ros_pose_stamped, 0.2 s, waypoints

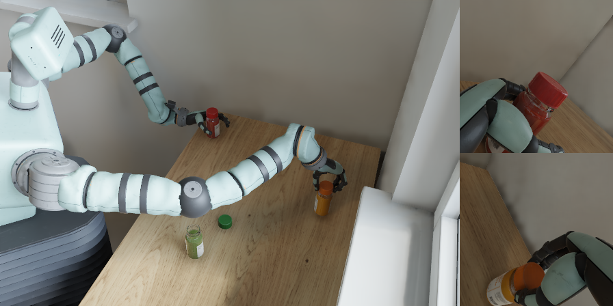R 775 -367 106, -1 0 -100, 93 -36 -1, 31, tips 12 14 105, 19 57 105, 3 58 105. L 636 45 50, 30 -95 -12, -95 -31 1, 62, tips 13 -2 104, 18 -77 105, 3 -76 105. Camera 190 -1030 997, 30 67 -67, 91 -41 0
right_pose: {position: {x: 0.7745, y: -0.3665, z: 0.1058}, orientation: {x: -0.824, y: -0.566, z: 0.003, w: 0.003}}
right_gripper: {position: 0.0314}
right_thumb: {thumb_x: 0.0118, thumb_y: 0.0137, thumb_z: 0.1045}
right_index: {index_x: 0.0187, index_y: 0.0575, index_z: 0.1055}
right_middle: {middle_x: 0.0028, middle_y: 0.0579, middle_z: 0.1055}
left_pose: {position: {x: 0.6357, y: 0.0452, z: 0.0496}, orientation: {x: 0.606, y: -0.440, z: 0.534, w: 0.392}}
left_gripper: {position: 0.0615}
left_thumb: {thumb_x: 0.0130, thumb_y: -0.0025, thumb_z: 0.1041}
left_index: {index_x: 0.0176, index_y: -0.0769, index_z: 0.1055}
left_middle: {middle_x: 0.0032, middle_y: -0.0763, middle_z: 0.1053}

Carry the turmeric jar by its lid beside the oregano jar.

right_pose: {position: {x: 0.7497, y: -0.3386, z: 0.1168}, orientation: {x: -0.834, y: -0.552, z: 0.003, w: 0.003}}
right_gripper: {position: 0.0168}
right_thumb: {thumb_x: 0.0148, thumb_y: 0.0407, thumb_z: 0.0975}
right_index: {index_x: 0.0167, index_y: 0.0405, index_z: 0.0995}
right_middle: {middle_x: 0.0038, middle_y: 0.0479, middle_z: 0.1015}
left_pose: {position: {x: 0.6220, y: 0.0801, z: 0.0540}, orientation: {x: 0.606, y: -0.441, z: 0.534, w: 0.393}}
left_gripper: {position: 0.0621}
left_thumb: {thumb_x: 0.0131, thumb_y: -0.0018, thumb_z: 0.1041}
left_index: {index_x: 0.0176, index_y: -0.0769, index_z: 0.1054}
left_middle: {middle_x: 0.0032, middle_y: -0.0765, middle_z: 0.1053}
